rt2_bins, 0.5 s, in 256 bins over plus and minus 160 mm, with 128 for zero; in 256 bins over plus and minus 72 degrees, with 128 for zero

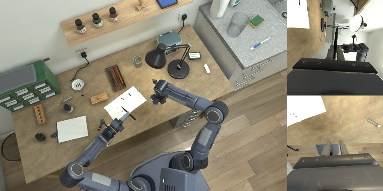R 469 -188 155, 0 0 -100, 1 -100 0, 29. L 486 25 153, 34 -94 0, 0 0 100, 9. Base. Camera 78 92 1416, 35 -15 -92, -44 -90 -2

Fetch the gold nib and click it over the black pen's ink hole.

0 128 127 128 128 128 128 189 128 127 128 128 128 128 255 98 21 158
